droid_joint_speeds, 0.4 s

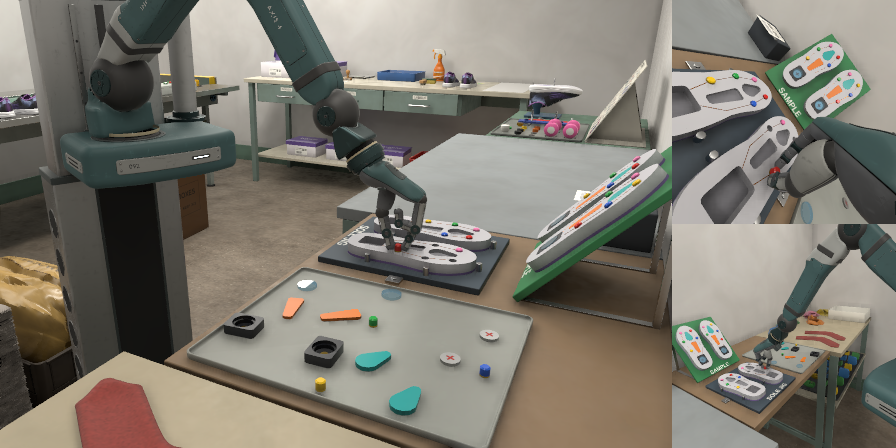R joints -27 37 112 -6 -12, 560 263 48, 8 -10 -99, 81 59 0, 3, tips 15 32 125, 16 56 126, 6 44 67. Torso joints 624. Camera 1171 -351 388, -74 58 -34, 62 79 0

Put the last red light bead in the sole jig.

[0.00, 0.00, 0.00, 0.00, 0.00, 0.90, 0.000, -0.011, 0.000, -0.003, 0.012, -0.001, 0.000, 0.000, 0.000, 0.000]
